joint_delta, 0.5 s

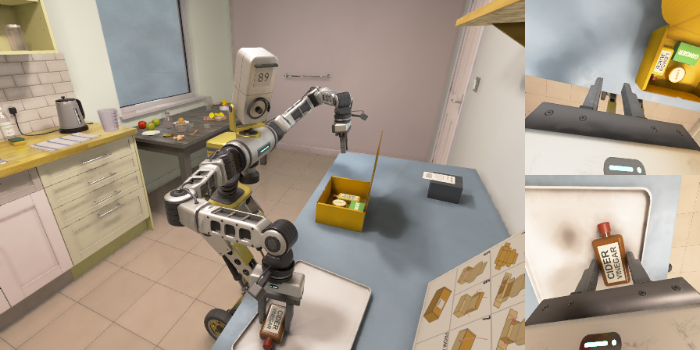R joints 99 80 -96 77 -98 92 -101, 410 -580 873, 2 -15 -99, -99 -12 0, 48. L joints 138 50 -114 111 116 -89 57, 397 210 1024, 14 1 -99, 2 -100 0, 35. Torso joints 299. Base. Camera 584 -982 1434, -40 82 -42, 90 43 -2

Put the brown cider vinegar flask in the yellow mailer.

R547491542526496585486498 B500500500
